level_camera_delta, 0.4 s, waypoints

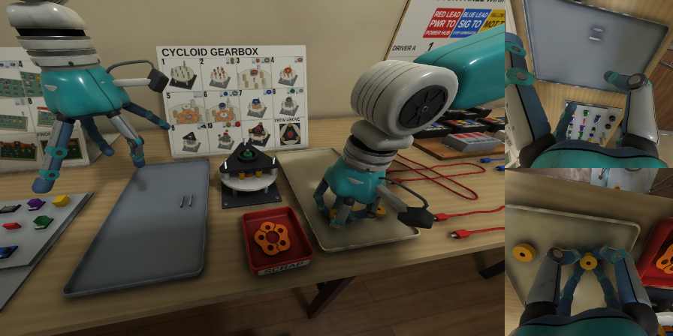R 160 268 199, 0 100 0, -88 0 47, 19, tips 0 -17 123, 17 0 123, 0 15 123, -16 0 123. L -215 155 233, -1 100 0, 91 1 -42, 62, tips 0 37 123, 96 0 108, 0 -38 123, -95 0 110. Base. Head -10 38. Camera 286, 0 62 79, 100 0 0

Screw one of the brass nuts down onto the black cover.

R500481500500500500485t500513493i480500489m500482490r519500490 L500499500500501500499t500500500i500500500m500500500r498500498 B500500500
